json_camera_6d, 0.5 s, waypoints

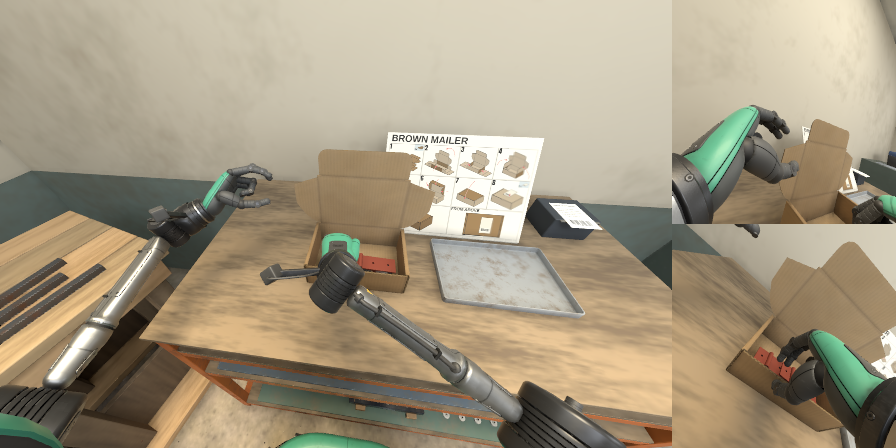R -5 95 527, 3 53 85, 3 -85 53, 29, tips 15 25 124, 23 69 125, 6 69 125, -10 40 66, -22 39 59. L -166 -83 528, 98 5 20, -2 99 -14, 45, tips 15 -17 124, 24 -77 125, 6 -77 125, -10 -40 66, -21 -39 60. Base. Head 7 34. Camera 510, -2 -74 -67
{"right": {"position": [-0.005, 0.095, 0.527], "rotation": [-0.999, -0.007, 0.040, 0.027, -0.846, 0.532], "gripper": 0.029, "thumb": [0.015, 0.025, 0.124], "index": [0.023, 0.069, 0.125], "middle": [0.006, 0.069, 0.125], "ring": [-0.010, 0.040, 0.066], "little": [-0.022, 0.039, 0.059]}, "left": {"position": [-0.166, -0.083, 0.528], "rotation": [0.200, -0.137, -0.970, -0.017, 0.989, -0.144], "gripper": 0.045, "thumb": [0.015, -0.017, 0.124], "index": [0.024, -0.077, 0.125], "middle": [0.006, -0.077, 0.125], "ring": [-0.010, -0.040, 0.066], "little": [-0.021, -0.039, 0.060]}, "base": [0.000, 0.000, 0.000], "head": [0.129, 0.595]}

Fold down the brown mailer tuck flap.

{"right": {"position": [-0.004, 0.117, 0.546], "rotation": [-0.999, -0.007, 0.037, 0.026, -0.847, 0.532], "gripper": 0.031, "thumb": [0.015, 0.024, 0.124], "index": [0.023, 0.069, 0.125], "middle": [0.006, 0.070, 0.125], "ring": [-0.010, 0.040, 0.066], "little": [-0.021, 0.039, 0.060]}, "left": {"position": [-0.166, -0.083, 0.528], "rotation": [0.200, -0.138, -0.970, -0.016, 0.989, -0.144], "gripper": 0.045, "thumb": [0.015, -0.018, 0.124], "index": [0.024, -0.077, 0.125], "middle": [0.006, -0.076, 0.125], "ring": [-0.010, -0.040, 0.065], "little": [-0.021, -0.039, 0.060]}, "base": [0.000, 0.000, 0.000], "head": [0.128, 0.595]}
